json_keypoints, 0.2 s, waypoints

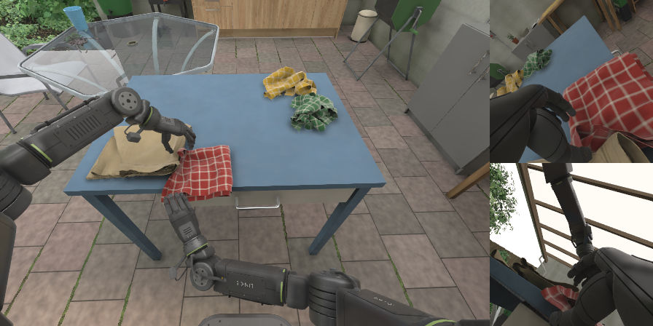R 426 209 795, 80 51 -31, 26 16 95, 50, tips 13 8 104, 17 71 106, 3 70 105, -11 71 102, -23 73 92. L 588 198 869, 0 0 -100, -34 94 -1, 46, tips 13 -10 104, 17 -68 106, 3 -69 105, -11 -69 102, -23 -70 91. Base. Head 0 50. Camera 130 2 1345, 64 0 -77, 0 -100 0
{"right": {"points": [329.8, 148.3, 831.9, 417.1, 203.4, 761.4, 435.6, 214.8, 828.1], "thumb": [12.8, 7.9, 104.5], "index": [17.3, 70.8, 105.6], "middle": [3.4, 70.4, 105.3], "ring": [-10.6, 70.7, 102.0], "little": [-23.4, 73.0, 91.6]}, "left": {"points": [587.5, 198.7, 989.2, 576.8, 228.9, 869.0, 598.9, 167.3, 869.4], "thumb": [12.7, -10.3, 104.4], "index": [17.5, -68.2, 105.6], "middle": [3.4, -68.6, 105.4], "ring": [-10.6, -68.7, 102.1], "little": [-23.3, -70.4, 91.4]}, "base": [0.0, 0.0, 0.000], "head": [0.001, 0.871]}

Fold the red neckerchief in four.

{"right": {"points": [349.7, 150.3, 831.1, 437.0, 205.2, 760.4, 455.6, 216.7, 827.2], "thumb": [12.9, 7.7, 104.4], "index": [17.2, 71.0, 105.6], "middle": [3.4, 70.5, 105.3], "ring": [-10.6, 70.9, 102.0]}, "left": {"points": [588.6, 199.5, 976.2, 577.4, 229.8, 856.0, 600.5, 168.3, 856.3], "thumb": [12.8, -10.1, 104.4], "index": [17.4, -68.4, 105.6], "middle": [3.4, -68.7, 105.4], "ring": [-10.6, -68.9, 102.1], "little": [-23.3, -70.5, 91.3]}, "base": [-0.1, 0.2, 0.000], "head": [0.001, 0.869]}
